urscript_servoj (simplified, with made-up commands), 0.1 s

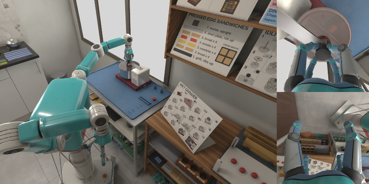R joints 12 147 8 108 -31 87 110, 315 -366 336, 0 0 -100, 0 100 0, 126, tips 0 -73 123, 72 0 123, 0 72 123, -72 0 123. L joints 85 93 -76 54 -79 99 -167, 423 683 210, 1 1 -100, -84 -54 -1, 32, tips 0 22 123, 22 0 123, 0 -24 123, -23 0 123. Torso joints 359. Base. Camera 443 -835 1035, 4 78 -63, 100 -5 0
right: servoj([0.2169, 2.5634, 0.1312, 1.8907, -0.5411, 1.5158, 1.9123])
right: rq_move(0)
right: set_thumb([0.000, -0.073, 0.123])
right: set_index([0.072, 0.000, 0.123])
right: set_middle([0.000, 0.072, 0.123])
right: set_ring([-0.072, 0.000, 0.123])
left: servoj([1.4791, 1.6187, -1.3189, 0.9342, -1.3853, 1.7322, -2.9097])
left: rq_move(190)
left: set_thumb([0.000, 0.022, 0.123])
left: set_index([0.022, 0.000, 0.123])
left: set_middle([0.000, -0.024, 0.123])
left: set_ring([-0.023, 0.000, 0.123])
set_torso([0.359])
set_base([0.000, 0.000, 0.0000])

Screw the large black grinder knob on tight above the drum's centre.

left: servoj([1.4787, 1.6193, -1.3184, 0.9367, -1.3852, 1.7324, -2.9292])
left: rq_move(184)
left: set_thumb([0.000, 0.024, 0.123])
left: set_index([0.024, 0.000, 0.123])
left: set_middle([0.000, -0.026, 0.123])
left: set_ring([-0.025, 0.000, 0.123])
set_base([0.000, 0.000, 0.0002])
